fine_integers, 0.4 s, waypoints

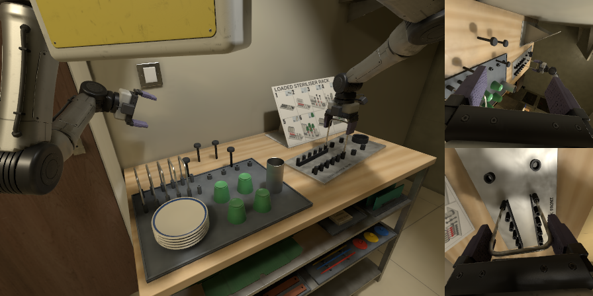R 515 -439 139, 0 1 -100, -70 -71 0, 85. L 277 248 266, 65 -61 -45, 24 -39 89, 94. Base. Camera -374 -212 474, 86 25 -45, 25 -97 -6
51544,-43864,13867,-29056,11868,96,8451,27665,24823,26589,19598,7158,5850,9400,0,0,0

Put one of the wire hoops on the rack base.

51608,-43864,12877,-29038,11866,86,7468,27679,24825,26624,19598,7158,5850,9400,4,-4,4
